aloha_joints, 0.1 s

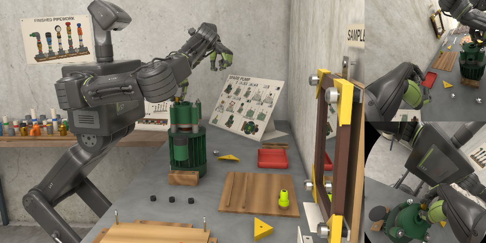R joints 96 11 -70 92 137 -108 -80, 300 3 285, 0 1 -100, -100 6 0, 16, tips 15 30 124, 24 61 126, 7 61 126, -10 40 66, -21 39 60. L joints 117 86 -82 115 119 -75 4, 372 297 337, 0 -26 -97, -82 55 -15, 8, tips 18 -30 106, 18 -64 108, 6 -44 74, -10 -40 66, -22 -39 60. Torso joints 326. Base. Camera 724 -1033 487, -36 90 -25, 93 36 -5
[2.047, 1.508, -1.434, 1.999, 2.069, -1.308, 0.068, 0.09, 0.018, -0.030, 0.106, 0.018, -0.064, 0.108, 0.006, -0.044, 0.074, -0.010, -0.040, 0.066, -0.022, -0.039, 0.060, 1.682, 0.195, -1.227, 1.608, 2.387, -1.878, -1.397, 0.16, 0.015, 0.030, 0.124, 0.024, 0.061, 0.126, 0.007, 0.061, 0.126, -0.010, 0.040, 0.066, -0.021, 0.039, 0.060, 0.326, 0.000, 0.000, 0.000]

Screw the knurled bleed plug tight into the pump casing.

[2.048, 1.505, -1.433, 1.999, 2.068, -1.310, 0.072, 0.09, 0.018, -0.030, 0.107, 0.018, -0.064, 0.108, 0.006, -0.044, 0.074, -0.010, -0.040, 0.066, -0.021, -0.039, 0.060, 1.688, 0.126, -1.228, 1.562, 2.389, -1.999, -1.542, 0.12, 0.015, 0.029, 0.124, 0.024, 0.054, 0.125, 0.007, 0.056, 0.125, -0.010, 0.040, 0.066, -0.021, 0.039, 0.059, 0.325, 0.000, 0.000, 0.000]
